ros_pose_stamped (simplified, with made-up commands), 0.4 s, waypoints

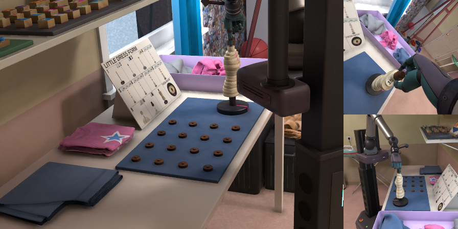R 580 -52 303, 0 0 -100, 86 -50 0, 21, tips 15 21 125, 16 70 126, 7 44 73, -9 41 65, -21 41 59. Base. Camera -1131 863 783, 87 -33 -37, -38 -92 -7
pose: {position: {x: 0.5805, y: -0.0517, z: 0.3035}, orientation: {x: 0.867, y: 0.499, z: 0.000, w: 0.002}}
gripper: {position: 0.0208}
thumb: {thumb_x: 0.0152, thumb_y: 0.0210, thumb_z: 0.1249}
index: {index_x: 0.0164, index_y: 0.0696, index_z: 0.1259}
middle: {middle_x: 0.0066, middle_y: 0.0441, middle_z: 0.0728}
ring: {ring_x: -0.0095, ring_y: 0.0408, ring_z: 0.0647}
little: {little_x: -0.0214, little_y: 0.0405, little_z: 0.0586}
base: {forward: 0.0000, left: 0.0000, turn_left: 0.000}

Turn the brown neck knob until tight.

pose: {position: {x: 0.5804, y: -0.0519, z: 0.3033}, orientation: {x: 0.867, y: 0.499, z: -0.001, w: 0.001}}
gripper: {position: 0.0050}
thumb: {thumb_x: -0.0012, thumb_y: 0.0323, thumb_z: 0.1242}
index: {index_x: 0.0317, index_y: 0.0587, index_z: 0.1251}
middle: {middle_x: 0.0066, middle_y: 0.0440, middle_z: 0.0719}
little: {little_x: -0.0213, little_y: 0.0405, little_z: 0.0587}
